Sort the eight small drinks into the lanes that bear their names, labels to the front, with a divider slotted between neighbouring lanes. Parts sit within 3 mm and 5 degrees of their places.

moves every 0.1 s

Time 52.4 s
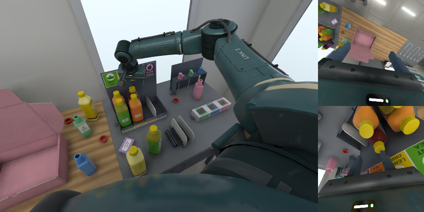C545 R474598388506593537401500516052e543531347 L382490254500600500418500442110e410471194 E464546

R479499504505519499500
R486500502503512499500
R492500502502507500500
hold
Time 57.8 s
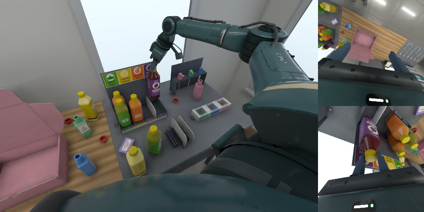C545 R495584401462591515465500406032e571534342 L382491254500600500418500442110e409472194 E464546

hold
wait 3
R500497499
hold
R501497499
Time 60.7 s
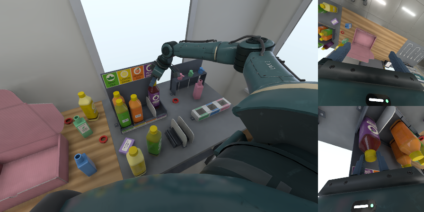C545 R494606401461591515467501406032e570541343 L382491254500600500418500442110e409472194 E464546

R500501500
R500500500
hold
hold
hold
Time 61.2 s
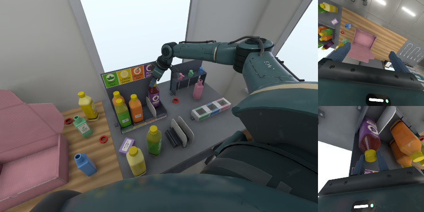C545 R494607401461591515467501406032e569541343 L382491254500600500418500442110e409472194 E464546

R500500499500500500520
hold
hold
R501501500
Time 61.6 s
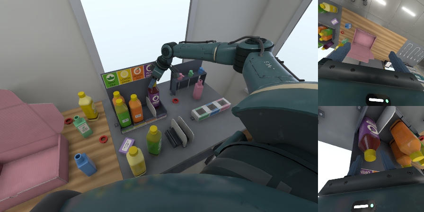C545 R494607401461591515467501406052e569541343 L382491254500600500418500442110e409472194 E464546

hold
hold
R500496500
R500487500
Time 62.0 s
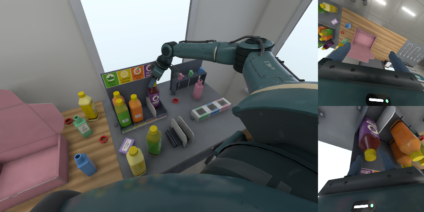C545 R494605401461591515467501406052e569541343 L382491254500600500418500442110e409472194 E464546

R499477499500499500500
R498470498500496500500
R496473495500491499500
R494485491500486498500
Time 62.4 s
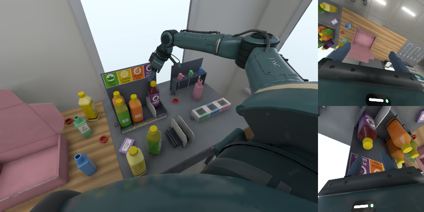C545 R493595400460591513473502404052e570538343 L382491254500600500418500442110e409472194 E464546

R490495488499480497500
R487501485499474497500e484498505
R487504483499471497500
R487504482500471496500
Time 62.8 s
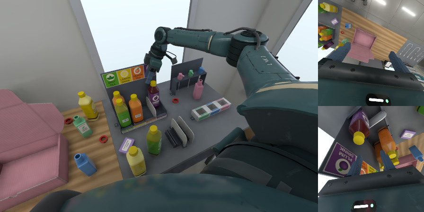C545 R487594393464593495516501401052e564537345 L382491254500600500418500442110e409472194 E464546

R487504483501471496500
R487504483501470497500
R488505483501471497500
R488504484502471497500
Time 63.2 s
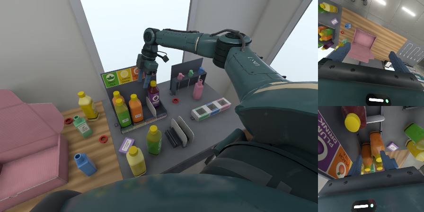C545 R482596385474595483558501418052e554539347 L382491254500600500418500442110e409472194 E464546

R488503485502470497500e478498502
R488504485502470497500e478497501
R488504485503471498500e481499500
R488504485503471498500e482500499
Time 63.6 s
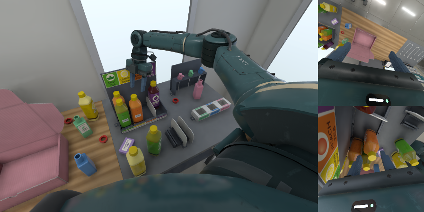C545 R476598378487597478588501452052e545538347 L382491254500600500418500442110e410472194 E464546

R489504486503472498500e482500499
R491503488503475499500e484500500
R493503491502481499500e489499499
R495502494501487500500
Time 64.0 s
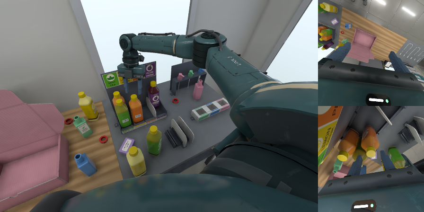C545 R472600374497598478599500484052e538539347 L382492254500600500418500442110e409472194 E464546

R497501497501493500500
hold
hold
R500500500
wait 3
R500501500
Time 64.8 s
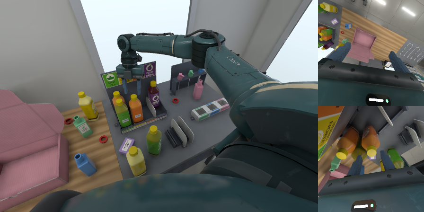C545 R472600373497598479599500488052e537539347 L382491254500600500418500442110e409472194 E464546

hold
hold
hold
R500508497
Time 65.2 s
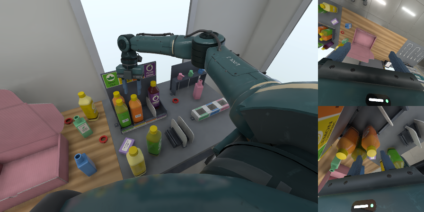C545 R472600373497598479599500488052e537539347 L382491254500600500418500442110e409472194 E464546

R501516495
R501519496
R500516499
R500510500
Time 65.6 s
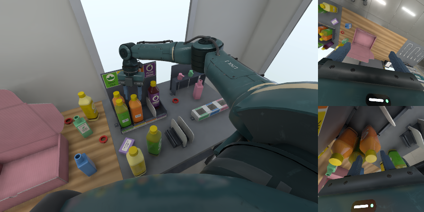C545 R472607372498598479599500488052e538542347 L382491254500600500418500442110e409472194 E464546

hold
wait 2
R500500500500500500460
R500500500500500500460
R500500500500500500460
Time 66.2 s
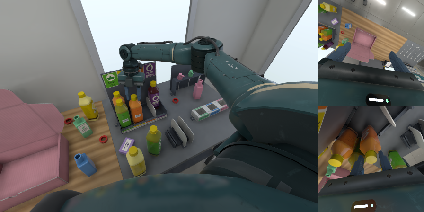C545 R472608372498598479599500488038e538543347 L382491254500600500418500442110e409472194 E464546

R500500500500500500460
R500500500500500500467
hold
R500495500
R500487500
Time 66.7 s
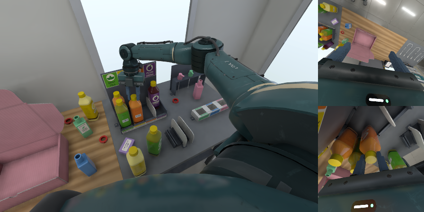C545 R472607372498598479599500488032e538542346 L382491254500600500418500442110e409472194 E464546

R499478501500501500500
R499474501500503500500
R500475502500509501500
R500481504500518501500e510490501
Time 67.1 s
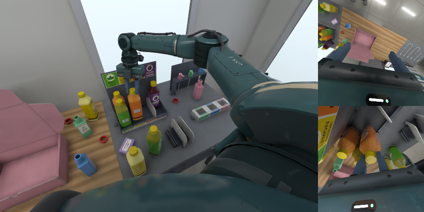C545 R472599372496598479598500481032e539539347 L382491254500600500418500442110e410472194 E464546

R501486505500525500500e510491501
R502488506500528499500e511493500
R501489507500530500500e511494500
R502489508500531500500e513496500
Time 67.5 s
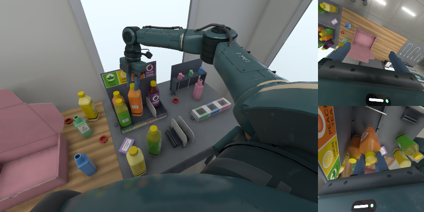C545 R473593375487598483579500438032e544535347 L382491254500600500418500442110e410472194 E464546

R501488508500531500500e511495500
R501489507500530500500e509492500
R502489507500530500500
R503488508500531500500
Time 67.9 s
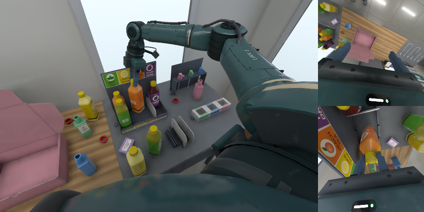C545 R474589379481598491542500409032e549533347 L382491254500600500418500442110e410472194 E464546

R502488508500531500500
R502488508500531500500
R502488507500530500500e505490499
R503489508500530500500
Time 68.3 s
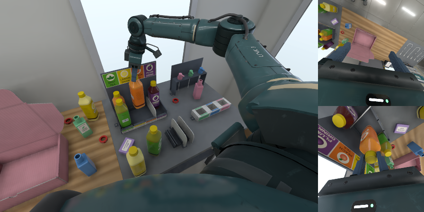C545 R474585382479598500502500400032e552530346 L382491254500600500418500442110e409472194 E464546

R503489507500531500500
R504488507500531500500
R504488508500530500500
R504489508500531500500
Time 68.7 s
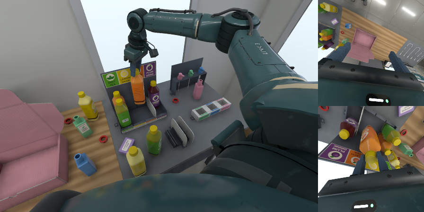C545 R476580386482598510451500413032e553527346 L382491254500600500418500442110e410472194 E464546

R503489507500531500500e497490499
R503488507500531500500e495489499
R504488507500531500500e495491499
R504489507500531500500e494492499
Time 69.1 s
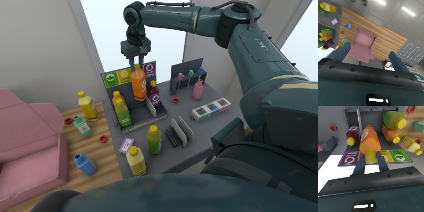C545 R478576389489598517417500445032e551523346 L382491254500600500418500442110e410472194 E464546

R504489507500531500500e492492499
R504488506501531500500e491492499
R504492506501529500500e492495499
R504498506500527500500e490498500
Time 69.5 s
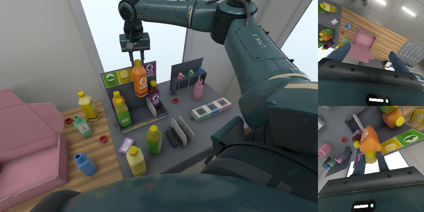C545 R479572392496598521402500482032e547520345 L382491254500600500418500442110e410472194 E464546

R504510504500522500500e492502501
R502523502500515500500e497508501
R501526501500508500500e497510502
R501522500500503500500e498509502
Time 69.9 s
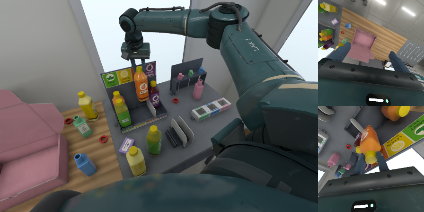C545 R480581393502598521400500507032e545524346 L382491254500600500418500442110e409472194 E464546

R501513499e500505501
hold
R500498499
hold
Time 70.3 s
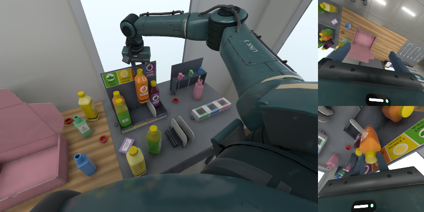C545 R481585393502598521400500507032e545525346 L382491254500600500418500442110e410472194 E464546

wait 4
R500497499
hold
R500498499500501500500
hold
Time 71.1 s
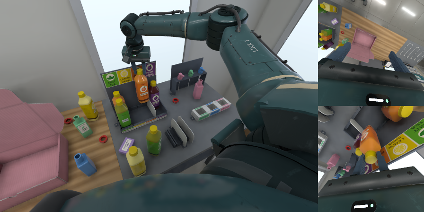C545 R480585393502598521400500508032e545525346 L382491254500600500418500442110e410472194 E464546

R499499500
R499504502
R499512502501501501500
R499521501
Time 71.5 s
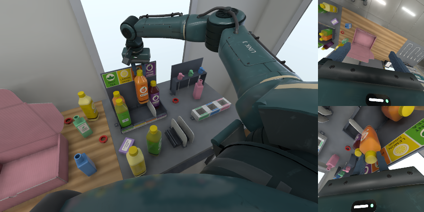C545 R480587394502598521400500508032e545526346 L382491254500600500418500442110e410472194 E464546

R500528500
R500531500
R501530499
R501523499
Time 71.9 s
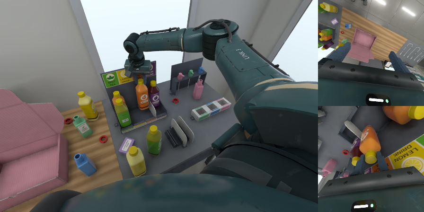C545 R480601394501598522400499509032e544533347 L382491254500600500418500442110e410472194 E464546

R500516499e497505500
R499510499e496501500
R500506499
R500502499
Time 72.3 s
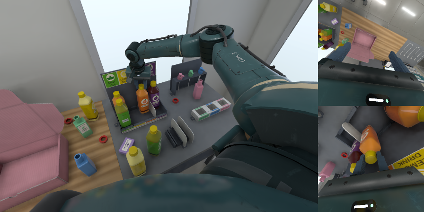C545 R480608394501598522400499509032e543535347 L382491254500600500418500442110e410472194 E464546

hold
hold
R500501500500500500512
hold
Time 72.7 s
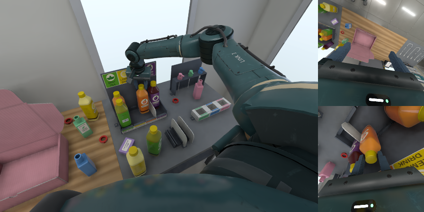C545 R480608394501598522400499509042e543535347 L382491254500600500418500442110e409472194 E464546

hold
hold
R501495500
R501487500
R502483496
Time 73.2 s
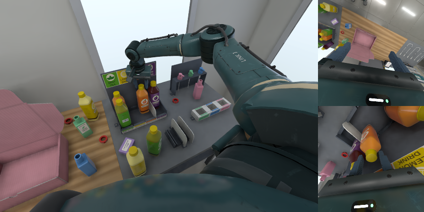C545 R480606394501598522400499509044e543534347 L382491254500600500418500442110e409472194 E464546

R504486490
R510493480500499499500
R517499468
R526506461500497500500e538494496
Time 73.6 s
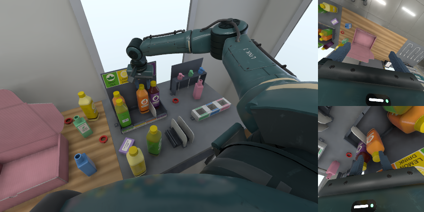C545 R485602385502597522400500508044e552531347 L382491254500600500418500442110e410472194 E464546

R533513459500493500500
R538519459500489500500
R540523462500487500500
R542526463500486500500
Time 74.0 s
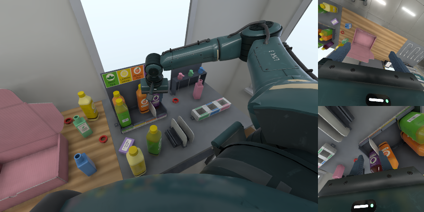C545 R498608369498597523400499496044e571533342 L382491254500600500418500442110e410472194 E464546

R542526464500486500500e544509481
R541525465500486499500e541507479
R541525465500486499500e540509475
R539525466500486500500e539511472
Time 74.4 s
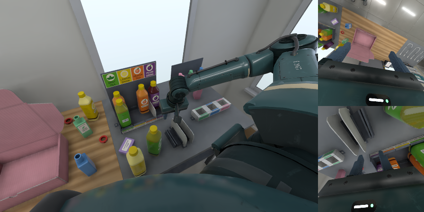C545 R518621351493597523404500471044e590537333 L382491254500600500418501442110e409472194 E464546

R534522470500488500500e534509472
R527516476500491500500
R519511484500494500500
R510506491500497500500
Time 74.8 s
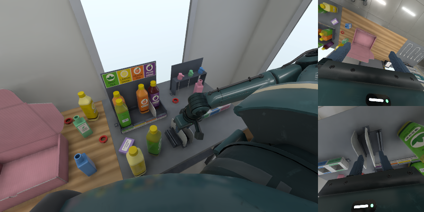C545 R530628341489597522409500458044e602540322 L382491254500600500418500442110e409472194 E464546

R504503497
R501501500
hold
hold
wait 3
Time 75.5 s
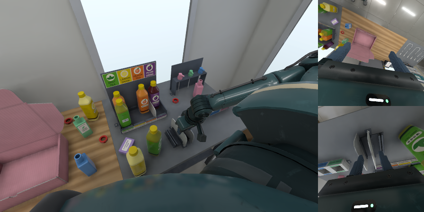C545 R531629340489597522410500457044e603540321 L382491254500600500418500442110e409472194 E464546

R499500501
hold
R500500500
R500500500500499500500
R500501500500499500478
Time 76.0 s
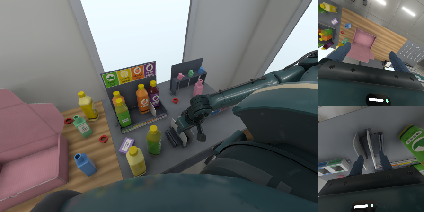C545 R531629340489597522410500457044e603540322 L382491254500600500418500442110e409472194 E464546

R500507500
R500513499
R500517499
R501518500
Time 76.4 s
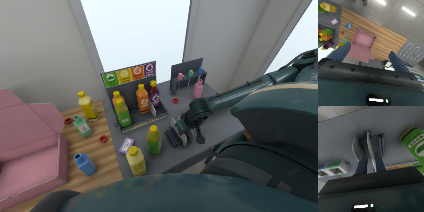C545 R531634340489597522410500456022e600541324 L382491254500600500418500442110e409472194 E464546

R500516499
R500512499
R500507499
hold
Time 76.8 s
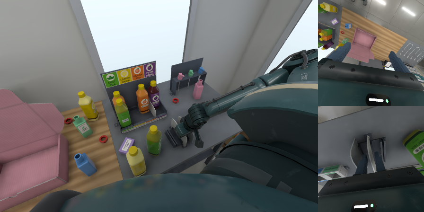C545 R531640340489597522410500456022e598542326 L382491254500600500418500442110e410472194 E464546

hold
hold
R500500500500500500478
hold
hold
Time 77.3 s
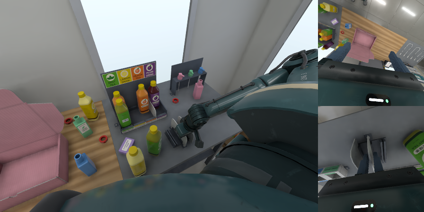C545 R531640340489597522410500456010e598542326 L382491254500600500418500442110e409472194 E464546

hold
hold
hold
R500495501
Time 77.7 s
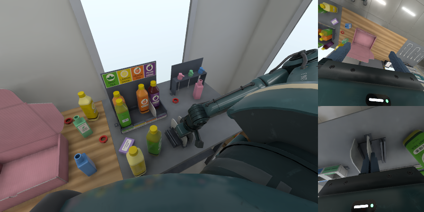C545 R531640340489597522410500456002e598542326 L382491254500600500418500442110e409472194 E464546

R500488501
R499480501
R495475503
R487472506
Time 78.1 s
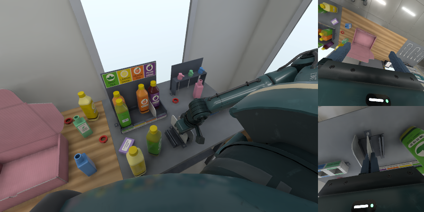C545 R530632340489597522410500456002e601541324 L382491254500600500418500442110e409472194 E464546

R476469511
R467466515
R463463517
R461461518
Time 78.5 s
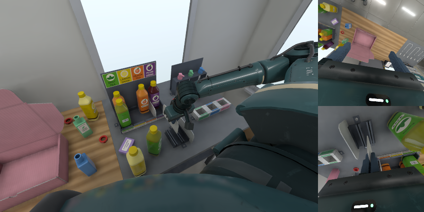C545 R518617346489597522410500456002e594539330 L382491254500600500418500442110e410472194 E464546

R461461518
R461460518
R461461517
R460462519
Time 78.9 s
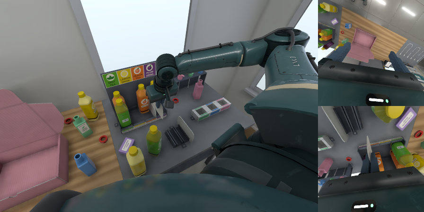C545 R500599354489597522410500456002e580534339 L382491254500600500418500442110e409472194 E464546

R461464522e464483514
R465470526
R471481530
R477495531
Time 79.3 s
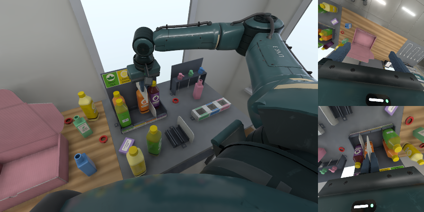C545 R485586366490597522410500456002e565528344 L382491254500600500418500442110e410472194 E464546

R485512526
R491529519
R495545512e489516503
R498555506e491520503
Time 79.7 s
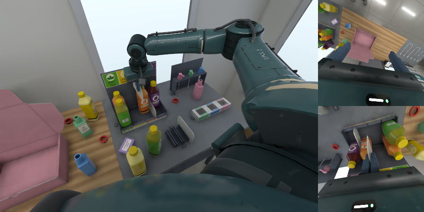C545 R480598375490597522410500456002e558533346 L382491254500600500418500442110e409472194 E464546

R500558502e493523501
R501556499e491521501
R501551499
R500539499
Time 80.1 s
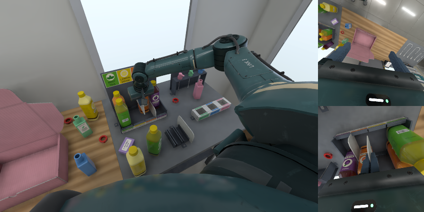C545 R480621375489597522410500456002e554542347 L382491254500600500418500442110e410472194 E464546

R500527499
R500515499
R501505500
hold
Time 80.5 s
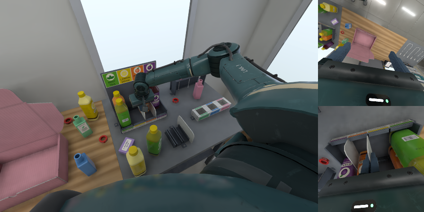C545 R480629375489597522410500456002e552546346 L382491254500600500418500442110e410472194 E464546

R500500500
hold
R499501501
R498503502
R498506501
